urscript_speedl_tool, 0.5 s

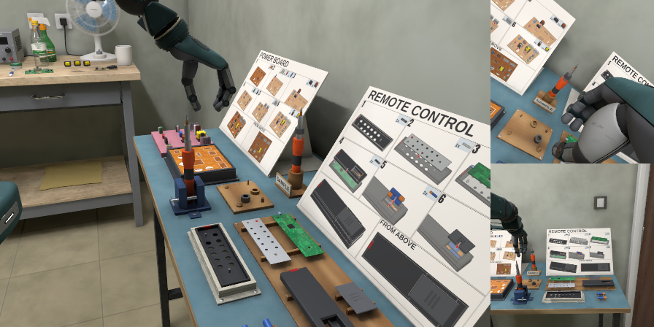R -70 199 750, 1 100 8, 97 -3 23, 26, tips 15 26 124, 24 67 125, 7 67 125. Base. Camera 431, 1 40 92, 100 -2 0

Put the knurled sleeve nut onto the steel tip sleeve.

speedl(in_tool([-0.025, 0.138, 0.152, 0.02, 0.21, 0.34]), a=5)
rq_move(187)
set_thumb([0.000, 0.000, 0.000])
set_index([0.000, 0.000, 0.000])
set_middle([0.000, 0.000, 0.000])
set_base([0.000, 0.000, 0.000])
